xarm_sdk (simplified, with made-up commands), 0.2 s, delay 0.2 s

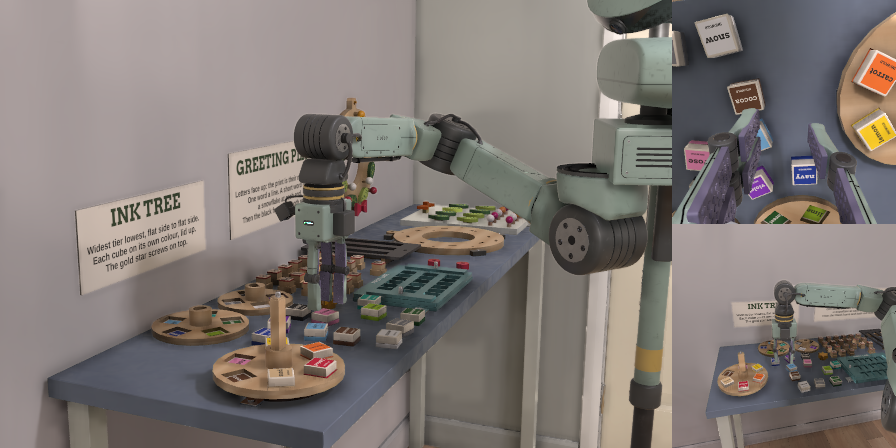R 645 67 88, 0 0 -100, 39 92 1, 42. Camera 445 1316 450, 14 -97 -19, -99 -14 0
arm.set_servo_cartesian([644.6, 67.1, 88.2, 179.7, 0.1, 156.9])
arm.set_gripper_position(294)

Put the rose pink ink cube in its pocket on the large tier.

arm.set_servo_cartesian([659.1, -30.2, 85.4, 180.0, -0.2, 152.7])
